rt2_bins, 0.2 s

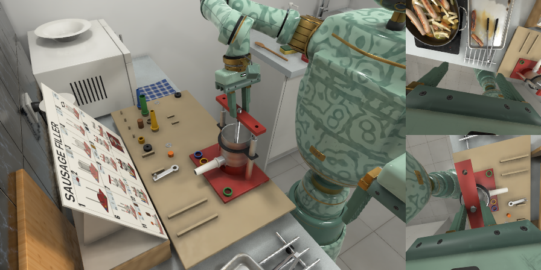R 374 -128 293, 0 21 -98, 100 3 0, 32. L 477 324 412, 0 0 -100, 0 -100 0, 110. Base. Camera 741 336 730, -35 -65 -67, -88 48 -1

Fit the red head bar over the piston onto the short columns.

0 128 128 124 128 128 128 255 128 128 128 128 128 128 0 128 128 128
